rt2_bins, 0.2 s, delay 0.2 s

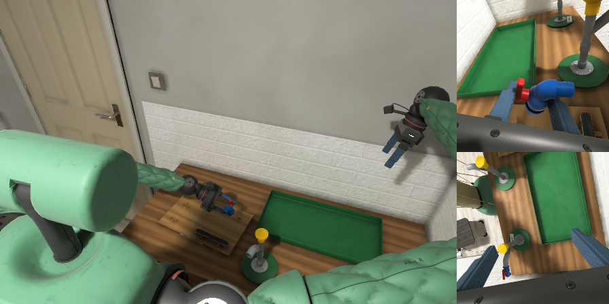R 784 -583 1248, -17 32 -93, 98 -6 -20, 110. L 700 -57 913, 6 -89 -45, -90 14 -40, 45. Camera -123 -344 1854, 76 27 -59, 32 -95 -2

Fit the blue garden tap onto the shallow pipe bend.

0 128 128 128 128 128 128 0 94 126 143 120 105 131 174
